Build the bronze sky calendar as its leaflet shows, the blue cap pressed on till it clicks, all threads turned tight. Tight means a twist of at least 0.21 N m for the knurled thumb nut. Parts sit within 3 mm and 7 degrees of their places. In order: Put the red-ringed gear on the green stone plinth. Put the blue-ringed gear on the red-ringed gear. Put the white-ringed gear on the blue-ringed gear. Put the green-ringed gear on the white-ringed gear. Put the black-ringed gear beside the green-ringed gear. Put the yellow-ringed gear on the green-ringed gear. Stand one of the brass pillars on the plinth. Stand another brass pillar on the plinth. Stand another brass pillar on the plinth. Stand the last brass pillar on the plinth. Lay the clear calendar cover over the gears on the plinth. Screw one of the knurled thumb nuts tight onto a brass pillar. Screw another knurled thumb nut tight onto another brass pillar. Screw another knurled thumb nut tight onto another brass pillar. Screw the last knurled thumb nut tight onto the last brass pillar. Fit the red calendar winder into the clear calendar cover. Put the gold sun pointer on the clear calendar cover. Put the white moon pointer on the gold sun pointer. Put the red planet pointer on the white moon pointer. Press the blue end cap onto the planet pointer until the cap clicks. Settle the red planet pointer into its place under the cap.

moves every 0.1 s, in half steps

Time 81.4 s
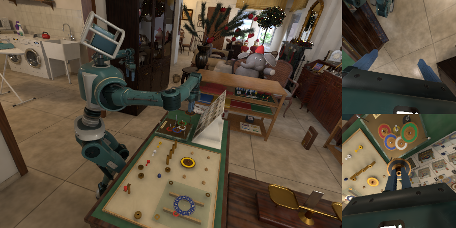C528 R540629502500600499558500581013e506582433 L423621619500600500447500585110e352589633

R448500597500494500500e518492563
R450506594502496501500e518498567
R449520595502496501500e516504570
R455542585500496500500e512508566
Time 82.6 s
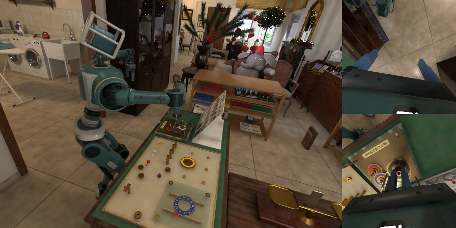C528 R524654532500600500553500585013e511591458 L423621619500600500447500585110e352589633

hold
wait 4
R500502500
R501506498
R501510498
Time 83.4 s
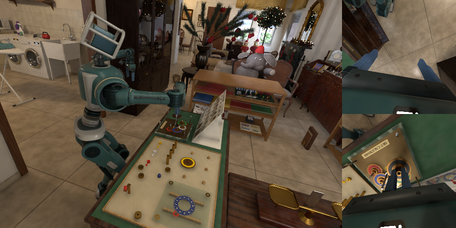C528 R524655532500600500553500585013e511591458 L423621619500600500447500585110e352589633

R500510500
R500510500
R500510500
R500510500
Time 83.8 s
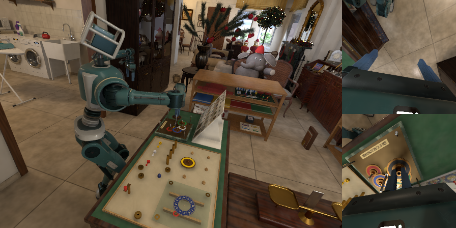C528 R524657532500600500553500585013e511592458 L423621619500600500447500585110e352589633

R500510500
R500508500
R500508500
R500510500
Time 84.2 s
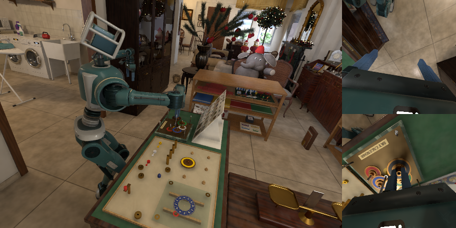C528 R524660532500600500553500585013e512593458 L423621619500600500447500585110e352589633

R500510500
R500510500
R500510500
R500510500
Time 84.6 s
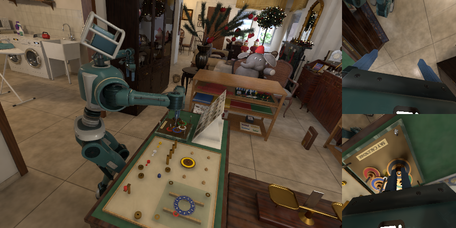C528 R524662532500600500553500585013e512595459 L423621619500600500447500585110e352589633

R500510500
R500508500
hold
hold
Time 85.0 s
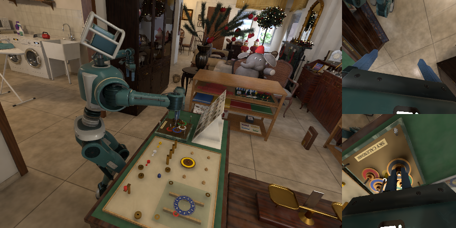C528 R524664532500600500553500585013e511595459 L423621619500600500447500585110e352589633

R500502500500500500521
hold
hold
hold
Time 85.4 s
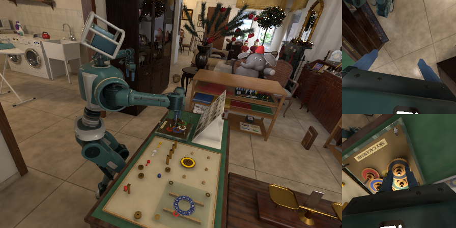C528 R524664532500600500553500585034e512595459 L423621619500600500447500585110e352589633

hold
hold
R500494500
R500484500
R500468500
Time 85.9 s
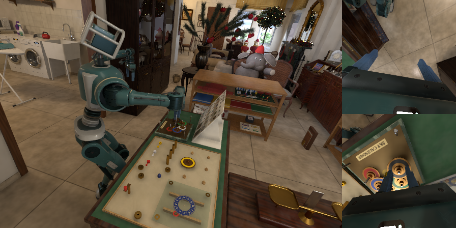C528 R524663532500600500553500585034e512595459 L423621619500600500447500585110e352589633

R499444497
R500422488
R504408474
R505410456
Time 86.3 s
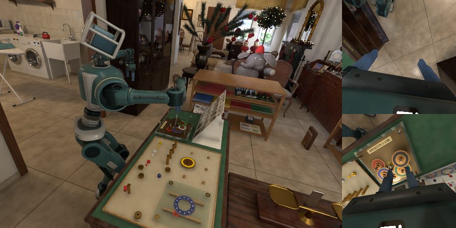C528 R524644528500600500553500585034e511588455 L423621619500600500447500585110e352589633

R510424434e488460439
R512446416
R514470401
R515488394500500500500
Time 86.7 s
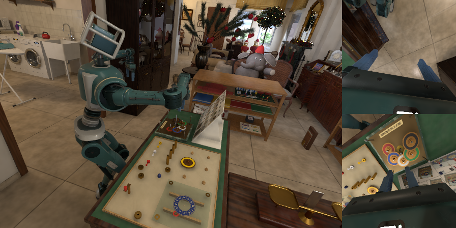C528 R527634511500600500553500584034e508582438 L423621619500600500447500585110e352589633

R516496393
R516500393
R516502393
R516500393
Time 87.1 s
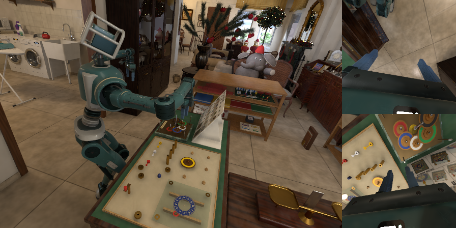C528 R531634484500600501553499584034e499585419 L423621619500600500447500585110e352589633

R516500393
R516500393498500499500
R516500393
R515504394
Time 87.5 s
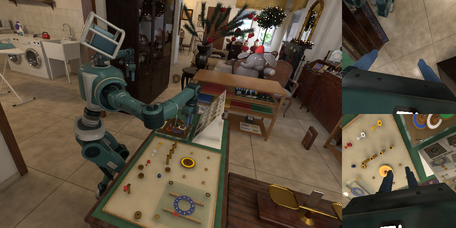C528 R535634461500600500553499585034e488589404 L423621619500600500447500585110e352589633

R516512393
R516526397
R514550412
R512572430
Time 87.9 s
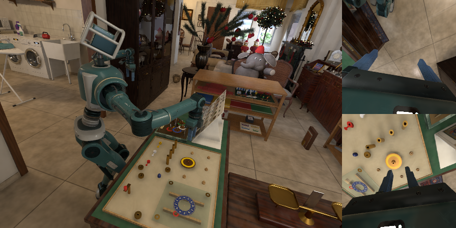C528 R538642440500600500553500585034e478592396 L423621619500600500447500585110e352589633

R509590451
R505596468
R503590483
R501574494
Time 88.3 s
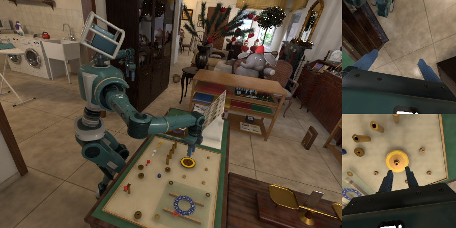C528 R539662433500600500553500585034e476594394 L423621619500600500447500585110e352589633

R500548500
R500524500
R500510500
R500506500
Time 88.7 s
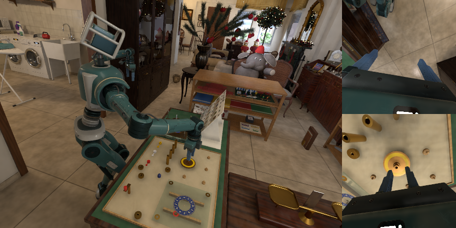C528 R539667433500600500553500585034e476595395 L423621619500600500447500585110e352589633

hold
hold
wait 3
R497504501
R494510499
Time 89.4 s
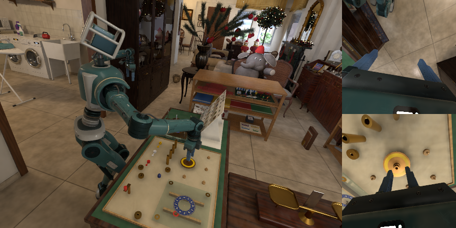C528 R538668433500600500553500585034e476595395 L423621619500600500447500585110e352589633

R492518498
R491524499
R491522499
R496514500
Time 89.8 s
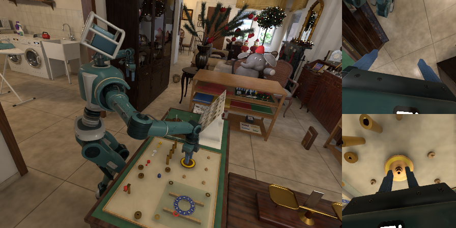C528 R537672433500600500553500585034e476595394 L423621619500600500447500585110e352589633

R498506499
hold
hold
hold
R502500501500500500466
